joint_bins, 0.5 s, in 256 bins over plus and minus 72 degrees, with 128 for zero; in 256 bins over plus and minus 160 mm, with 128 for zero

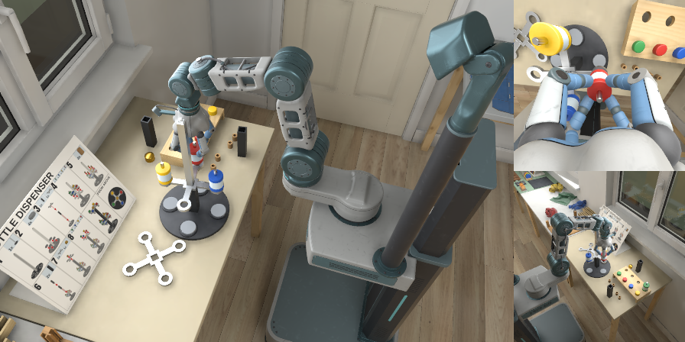R joints 0 3 7 111 0 63 125, 562 -13 229, -1 0 -100, -60 -80 1, 36, tips 0 -27 155, 27 0 156, 0 28 156, -27 0 156. Torso joints 584. Base. Camera 136 819 1281, 16 -60 -78, -96 -29 2

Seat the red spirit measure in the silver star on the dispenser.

128 128 130 131 128 122 128 33 128 128 129 128 127 128 128 128 128 128 127 128 128 128 128 128
